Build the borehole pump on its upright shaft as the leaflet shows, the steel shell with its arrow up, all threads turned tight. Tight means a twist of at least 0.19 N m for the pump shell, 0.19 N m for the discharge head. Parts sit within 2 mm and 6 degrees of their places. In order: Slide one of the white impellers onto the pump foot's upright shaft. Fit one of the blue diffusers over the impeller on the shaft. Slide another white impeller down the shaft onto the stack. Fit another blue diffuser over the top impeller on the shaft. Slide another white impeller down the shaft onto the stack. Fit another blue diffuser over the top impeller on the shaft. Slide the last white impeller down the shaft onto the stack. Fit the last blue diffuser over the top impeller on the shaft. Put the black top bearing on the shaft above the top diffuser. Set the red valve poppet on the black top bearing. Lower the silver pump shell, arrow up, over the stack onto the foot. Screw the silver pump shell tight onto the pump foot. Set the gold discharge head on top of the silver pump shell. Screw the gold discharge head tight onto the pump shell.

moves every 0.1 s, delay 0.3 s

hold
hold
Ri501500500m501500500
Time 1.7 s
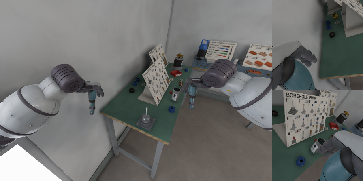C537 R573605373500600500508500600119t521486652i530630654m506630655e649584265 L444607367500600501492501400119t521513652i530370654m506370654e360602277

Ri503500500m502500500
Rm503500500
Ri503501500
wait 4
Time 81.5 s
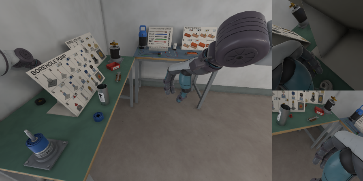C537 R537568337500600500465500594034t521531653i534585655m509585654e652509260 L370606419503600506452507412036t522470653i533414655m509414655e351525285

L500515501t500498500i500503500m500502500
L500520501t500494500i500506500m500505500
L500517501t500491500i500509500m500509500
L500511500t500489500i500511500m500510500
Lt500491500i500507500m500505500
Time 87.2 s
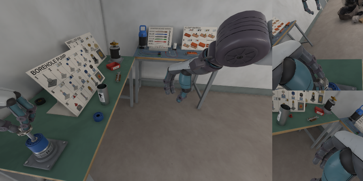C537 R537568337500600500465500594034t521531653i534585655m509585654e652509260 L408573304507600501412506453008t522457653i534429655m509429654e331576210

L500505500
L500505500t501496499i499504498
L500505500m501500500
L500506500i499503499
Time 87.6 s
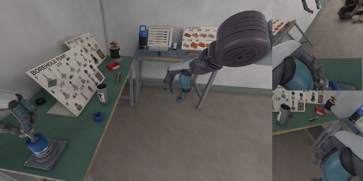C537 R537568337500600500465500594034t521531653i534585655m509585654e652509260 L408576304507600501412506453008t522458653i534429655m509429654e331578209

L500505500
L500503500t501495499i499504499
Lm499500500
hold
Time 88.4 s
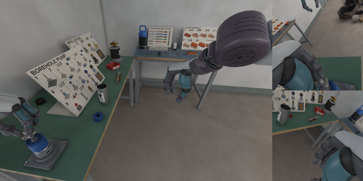C537 R537568337500600500465500594034t521531653i534585655m509585654e652509260 L408578304507600501412506453009t522458653i534428655m509428654e332579208

L500520499
L500521499t501496499
L500516500t501498500i500502500
Lt501500500i500501500
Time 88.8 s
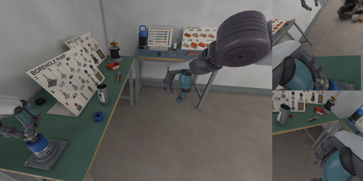C537 R537568337500600500465500594034t521531653i534585655m509585654e652509260 L408582304507600501412506453009t522458653i534428655m509428654e332580207

L500501500500501500500t500501500i500499500m500499500
Lt500501500
Lt500501500i500498500m500498500
Lt500502500m500498500
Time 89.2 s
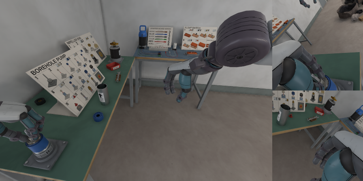C537 R537568337500600500465500594034t521531653i534585655m509585654e652509260 L408587304507600501412507453010t521458653i534428656m509428654e334583204

Lt500506500i500494500m500494500
Lt500509500i500488500m500491500
Lt500510500i499485498m500490500
Lt500506500i500492499
Lt500502500i500498500
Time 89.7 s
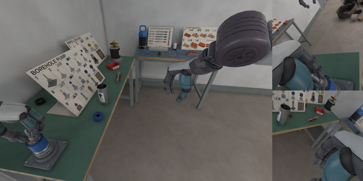C537 R537568337500600500465500594034t521531653i534585655m509585654e652509260 L408587304507600501411507454015t521461653i534425656m509425654e334583205

L500499500m500498501
L500486500t500504500i500498500m500496501
L499471500t500507500i500494500m500492501
L497456503500499500500t500510500i500491500m500490500
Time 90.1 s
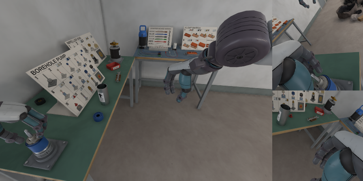C537 R537568337500600500465500594034t521531653i534585655m509585654e652509260 L408587304507600501411506454035t521470653i534413655m509415654e334583204

L494449507500497500500t500511500i500489500m500489500e489468519
L487447515500493501500t500512500i500489500m500489500
L481451522500489501500t500510500i500491500m500491500
L475456530499486500500
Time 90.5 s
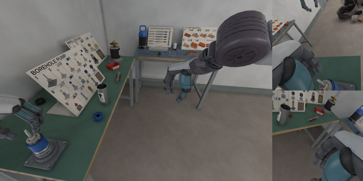C537 R537568337500600500465500594034t521531653i534585655m509585654e652509260 L407577304507600501412507454047t521475653i534408655m509408655e332579208

L473460535500484500500
L472465539500483501500
L471468541500481501500
L471473544500480501500
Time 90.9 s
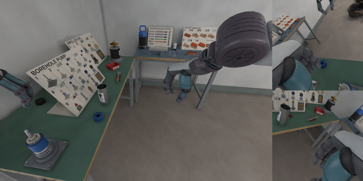C537 R537569337500600500465500594034t521531653i534585655m509585654e652509261 L400557312506600502419506442071t521488653i534397655m509396655e328565216

L471479547501479501500
L472486550501479502500
L472491552501479502500
L474498553501480502500
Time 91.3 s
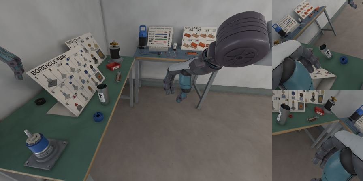C537 R537569337500600500465500594034t521531653i534585655m509585654e652509261 L389543329505600502436505424072t521489653i534396655m509396655e326550223

L475506554501481501500
L476513554501482501500
L477518554501483501500e507471522
L480523552501485502500
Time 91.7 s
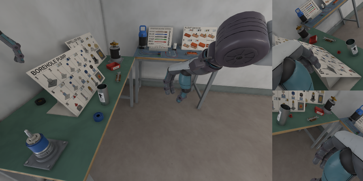C537 R537569337500600500465500594034t521531653i534585655m509585654e652509261 L378539349504600503460504409072t521489653i534396655m509396655e326534229

L481529551501487502500
L482531549501489502500
L482533548501490501500
L483536547501491501500
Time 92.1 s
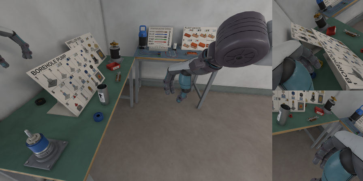C537 R537569337500600500465500594034t521531653i534585655m509585654e652509261 L370544371503600502482503402072t521489653i534396655m509396655e329520239

L483538546501491501500
L483540544501492502500
L484540543501493501500
L484542542501495501500
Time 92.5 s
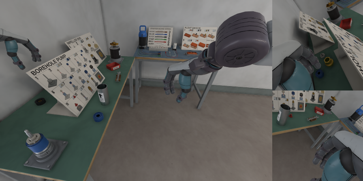C537 R537569337500600500465500594034t521531653i534585655m509585654e652509261 L363557391502600502496502400072t521489653i534396655m509396655e335510252

L484543542501496501500
L485545541501496502500
L486545540501496501500
L487546537501497501500
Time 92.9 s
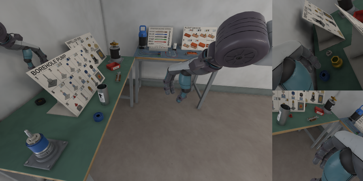C537 R537569337500600500465500594034t521531653i534585655m509585654e652509261 L356574411501600502506502400072t521489653i534396655m509396655e346508273

L487546535501498501500
L489541529
L492535522
L494529514
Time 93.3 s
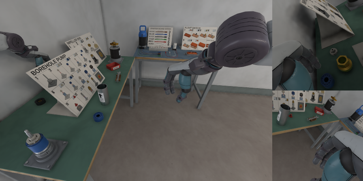C537 R537569337500600500465500594034t521531653i534585655m509585654e652509261 L352589425501600501510501401072t521489653i534396655m509396655e354513286

L497524508
L497516503
L499507501500500501500
hold
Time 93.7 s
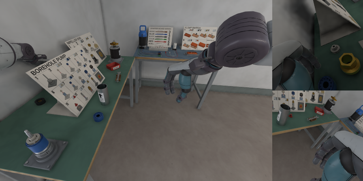C537 R537569337500600500465500594034t521531653i534585655m509585654e652509260 L349603435501600502511501401072t521489653i534396655m509396655e362524297

hold
hold
L501508500
L503515500t500497500i500501500m500502500
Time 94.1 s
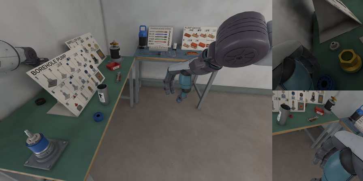C537 R537569337500600500465500594034t521531653i534585655m509585654e652509260 L349607436500600502511502401072t521489653i534396655m509396655e363526299

L503520500500500501500t500493500i500504500m500506500
L501518500t500490500i500508500m500509500
L500512499t500489500i500510500m500511500
Lt500490500i500511500m500511500
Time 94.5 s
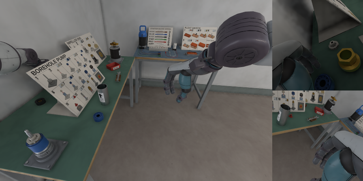C537 R537569337500600500465500594034t521531653i534585655m509585654e652509261 L349610436500600502511502401070t521487653i534396655m509397655e363528299

Lt500492500i500506500m500506500
Lt500502500i500506500m500501500
Lt501497499i499503499m500503498
Lt501486497i499508498m500508497
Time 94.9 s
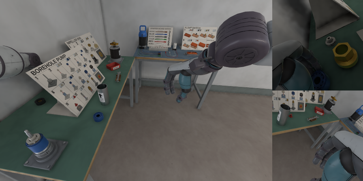C537 R537569337500600500465500594034t521531653i534585655m509585654e652509260 L350615436499600502511502401049t521476653i534407655m509408655e364529300

Lt502474494i499510497m500512496
L500492500t502473494i499512498m500512497
L501477499t502473494i499513498m500513497
L503461494
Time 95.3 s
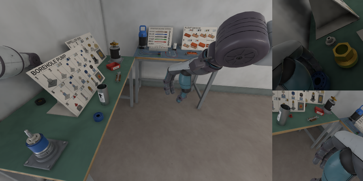C537 R537569337500600500465500594034t521531653i534585655m509585654e652509260 L350615436499600502511502401045t521476653i533410655m509411654e364529300

L506451487t502475494
L508447479500501499500t502477495i498512497m500512496
L509447474500502499500t502479496i498511498m500511497
L510452468499503499500t502480496i498510498m500510497
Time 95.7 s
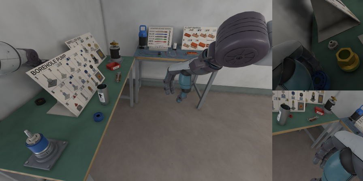C537 R537569337500600500465500594034t521531653i534585655m509585654e652509260 L350607435499600502511502401043t521475653i534410655m509411654e362525297

L511455464499504500500t502481496
L511458460499504500500t502482496i499509498m499509497
L511460458499505499500
L511462456499506499500t501482497
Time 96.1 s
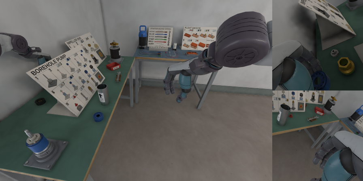C537 R537569337500600500465500594034t521531653i534585655m509585654e652509261 L353586425499600503509503400044t521475653i534410655m509411654e353512285

L511464454498507499500e476505457
L510466453498508499500t501480496
L510467452498508499500
L510468451499509499500
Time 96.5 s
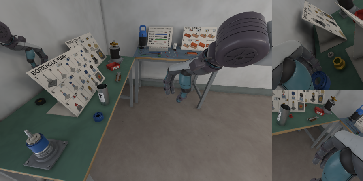C537 R537569337500600500465500594034t521531653i534585655m509585654e652509260 L358567406499600504501504400044t522475653i534411655m508412654e341507263

L510469450499511499500
L510471449498513499500
L511473448498514499500
L513477447498515499500
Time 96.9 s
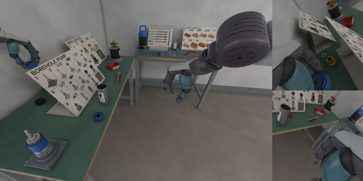C537 R537569337500600500465500594034t521531653i534585655m509585654e652509260 L361556389499600503492503400044t521475653i534411655m508412654e334512250

L515480446498517499500
L518485446498519500500
L521490446499520500500
L524498447498521499500
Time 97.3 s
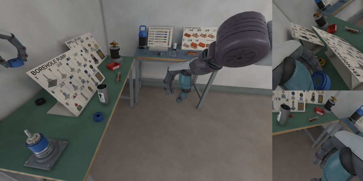C537 R537569337500600500465500594034t521531653i534585655m509585654e652509260 L365545368500600504473503404044t521475653i534411655m508412654e328523236

L527504449498521499500
L530510452498521499500
L533516454498520499500
L535520456498520499500e501527487
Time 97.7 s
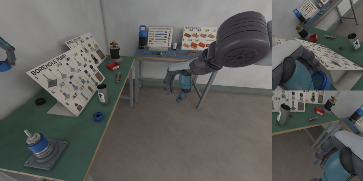C537 R537569337500600500465500594034t521531653i534585655m509585654e652509260 L375541344500600504446503416044t521475653i534411655m508412654e326542226

L536525458498519499500
L536528461498518499500
L536531463498517499500
L535534466499516499500
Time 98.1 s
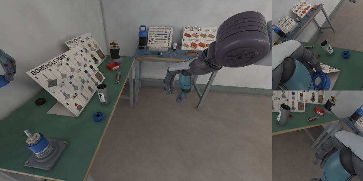C537 R537569337500600500465500594034t521531653i534585655m509585654e652509260 L386546327501600503428503431044t521475653i534411655m508412654e326552222

L535537469499515499500
L528536475499513499500
L519532484499510499500
L509522493499506499500e501507492
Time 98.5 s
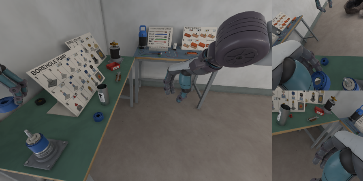C537 R537569337500600500465500594034t521531653i534585655m509585654e652509260 L402560311501600503412502452044t521475653i534411655m508412654e328565216

L503511498
hold
hold
L500511499499501501500
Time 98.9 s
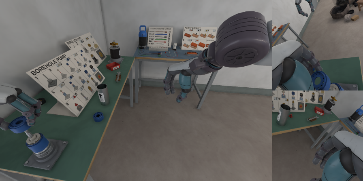C537 R537569337500600500465500594034t521531653i534585655m509585654e652509260 L408571305502600502407502462044t521475653i534411655m508412654e329569214

L499523498
L499530498499500501500
L500529498
L500524499
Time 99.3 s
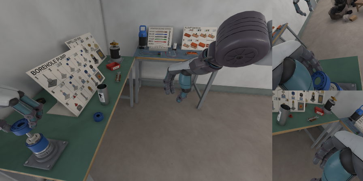C537 R537568337500600500465500594034t521531653i534585655m509585654e652509261 L408574305501600501407501464044t521475653i534411655m508412654e329569213

L500518499
L500512500
L500509500
L500506500
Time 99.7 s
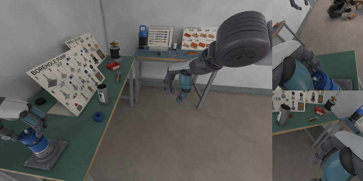C537 R537568337500600500465500594034t521531653i534585655m509585654e652509260 L408585304501600500407501463044t521475653i534411655m508412654e330575209

L500505500t500485498i499507499m500507499
Lt500495500i500502500m500502500
L500502500t500501500i500499500m500499500
L500502500500501500500
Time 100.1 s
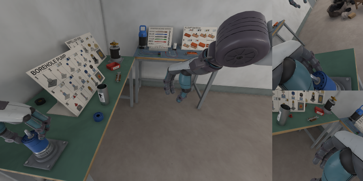C537 R537568337500600500465500594034t521531653i534585655m509585654e652509260 L408588304501600500407501463044t521475653i534411655m508412654e331577208

Li500499500m500499500
Lt500501500i500499500m500499500
Lt500503500i500497500m500497500
Lt500506500i500492500m500492500
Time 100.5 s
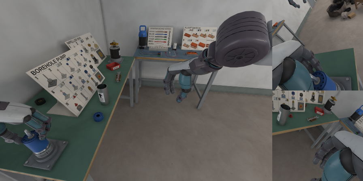C537 R537568337500600500465500594034t521531653i534585655m509585654e652509260 L408589304501600501407501464047t521477653i534409655m508410654e331577208

Lt500509500i500491500m500490500
Lt500506500
Lt500503500m501496500
hold
L500492500
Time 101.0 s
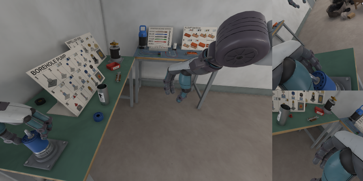C537 R537568337500600500465500594034t521531653i534585655m509585654e652509260 L408589304501600501407501464060t521483653i534402655m508403655e331577208

L500478501
L500463502500499500500t500495500i499504500m500504500
L500453503500497500500t500491500i499507500m500507500
L499452512499494500500t500489500i500510500m500510500
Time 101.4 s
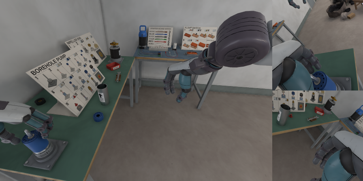C537 R537568337500600500465500594034t521531653i534585655m509585654e652509260 L408587304501600501407501464066t521486653i534399655m509399654e331577208

L497456526499490500500t500489500i500511500m500511500
L496464540500487500500t501498500i500502500m500502500
L495471548500486500500t501490498i499505499m500505498
L495475551500485500500t500501500i500503500m500502500
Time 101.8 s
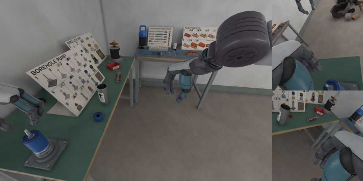C537 R537568337500600500465500594034t521531653i534585655m509585654e652509261 L408569307501600500409501459049t521477653i534408655m509407655e329568215

L495477553501485500500t500497500m500504500
L495479553502485501500t500495500i500503500m500503500
L494481554502485501500t500500501i501500500m500500501
L494482555501485500500t500499500i500501500m500501500e509450526
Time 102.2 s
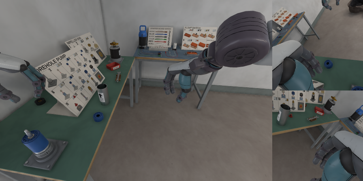C537 R537568337500600500465500594034t521531653i534585655m509585654e652509260 L406557326501600499419500441037t522471653i533413654m509413654e326546225

L494483556501485500500t500502500i500499500m500499500
L494484556501485500500
L494484555502485501500t500501500
L494484555502485501500
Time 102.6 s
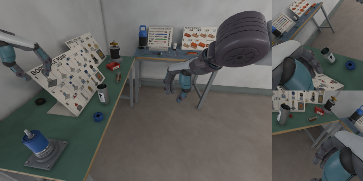C537 R537568337500600500465500594034t521531653i534585655m509585654e652509261 L405548348501600499432500426035t522470653i534415655m509414654e328523235

L494485555502485501500
L494485556502485500500
L494486556501485500500
L494486556501485501500e528474536
